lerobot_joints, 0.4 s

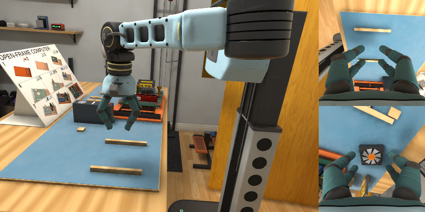R joints 87 49 -109 61 -82 78 -99, 535 -405 49, -12 -3 -99, 34 -94 -1, 70, tips 19 -43 131, 19 43 131, -19 43 131, -19 -43 131. L joints 108 78 -114 120 90 -83 -137, 402 320 142, 0 0 -100, 100 4 0, 31, tips 19 24 131, 19 -23 131, -19 -24 131, -19 24 131. Torso joints 747. Base. Camera 291 857 396, 1 -94 -35, -100 -4 6
{"right_j1.pos": 87.0, "right_j2.pos": 48.8, "right_j3.pos": -108.8, "right_j4.pos": 60.8, "right_j5.pos": -81.6, "right_j6.pos": 77.6, "right_j7.pos": -99.2, "right_grip.pos": 63, "right_thumb_x.pos": 18.9, "right_thumb_y.pos": -43.0, "right_thumb_z.pos": 130.9, "right_index_x.pos": 18.6, "right_index_y.pos": 43.2, "right_index_z.pos": 131.1, "right_middle_x.pos": -18.6, "right_middle_y.pos": 43.0, "right_middle_z.pos": 131.4, "right_ring_x.pos": -18.6, "right_ring_y.pos": -42.8, "right_ring_z.pos": 131.3, "left_j1.pos": 108.3, "left_j2.pos": 77.8, "left_j3.pos": -113.8, "left_j4.pos": 119.8, "left_j5.pos": 90.4, "left_j6.pos": -82.6, "left_j7.pos": -136.7, "left_grip.pos": 28, "left_thumb_x.pos": 18.7, "left_thumb_y.pos": 23.7, "left_thumb_z.pos": 131.2, "left_index_x.pos": 18.6, "left_index_y.pos": -23.3, "left_index_z.pos": 130.9, "left_middle_x.pos": -18.6, "left_middle_y.pos": -23.6, "left_middle_z.pos": 131.3, "left_ring_x.pos": -18.6, "left_ring_y.pos": 23.6, "left_ring_z.pos": 130.8, "t1.pos": 746.7, "forward.pos": 0.0, "left.pos": 0.0, "turn_left.pos": 0.0}

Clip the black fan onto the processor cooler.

{"right_j1.pos": 86.3, "right_j2.pos": 48.6, "right_j3.pos": -109.0, "right_j4.pos": 60.7, "right_j5.pos": -82.0, "right_j6.pos": 76.5, "right_j7.pos": -99.0, "right_grip.pos": 63, "right_thumb_x.pos": 18.9, "right_thumb_y.pos": -43.0, "right_thumb_z.pos": 130.9, "right_index_x.pos": 18.6, "right_index_y.pos": 43.1, "right_index_z.pos": 131.4, "right_middle_x.pos": -18.6, "right_middle_y.pos": 42.8, "right_middle_z.pos": 130.9, "right_ring_x.pos": -18.6, "right_ring_y.pos": -42.7, "right_ring_z.pos": 131.2, "left_j1.pos": 108.2, "left_j2.pos": 77.8, "left_j3.pos": -113.8, "left_j4.pos": 119.8, "left_j5.pos": 90.4, "left_j6.pos": -82.6, "left_j7.pos": -136.8, "left_grip.pos": 28, "left_thumb_x.pos": 18.7, "left_thumb_y.pos": 23.1, "left_thumb_z.pos": 131.1, "left_index_x.pos": 18.6, "left_index_y.pos": -23.0, "left_index_z.pos": 130.9, "left_middle_x.pos": -18.6, "left_middle_y.pos": -23.7, "left_middle_z.pos": 131.2, "left_ring_x.pos": -18.6, "left_ring_y.pos": 23.7, "left_ring_z.pos": 130.7, "t1.pos": 746.7, "forward.pos": 0.0, "left.pos": 0.0, "turn_left.pos": 0.0}
